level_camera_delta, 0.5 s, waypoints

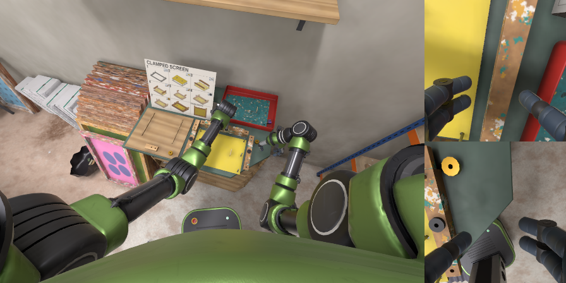R 298 771 354, 0 100 0, 96 0 -28, 51, tips 0 -34 145, 12 34 147, -12 34 147. L 75 784 526, 0 100 0, 17 0 98, 52, tips 0 35 145, 12 -34 146, -12 -34 146. Base. Head -5 62. Camera 859, 0 88 47, 100 0 0

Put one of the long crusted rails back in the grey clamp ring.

R500500500500500500501t500500500i500500500m500500500 L498507510499512500501t500500500i500500500m500500500 B500500500
